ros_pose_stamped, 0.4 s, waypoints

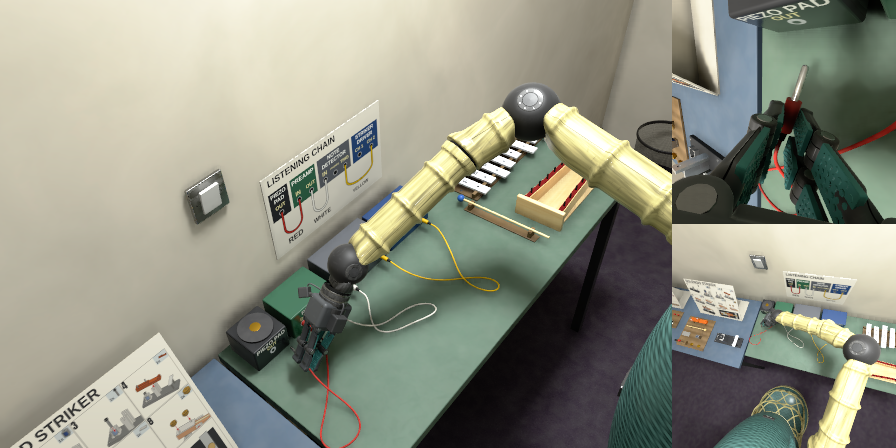R 754 234 66, 5 63 -78, -25 -75 -62, 12. Camera 143 692 1133, 53 -52 -67, -75 -66 -9
pose: {position: {x: 0.7537, y: 0.2342, z: 0.0656}, orientation: {x: -0.934, y: 0.128, z: 0.020, w: 0.333}}
gripper: {position: 0.0125}

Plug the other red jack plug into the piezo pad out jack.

pose: {position: {x: 0.7730, y: 0.2428, z: 0.0391}, orientation: {x: -0.941, y: 0.005, z: -0.006, w: 0.339}}
gripper: {position: 0.0000}
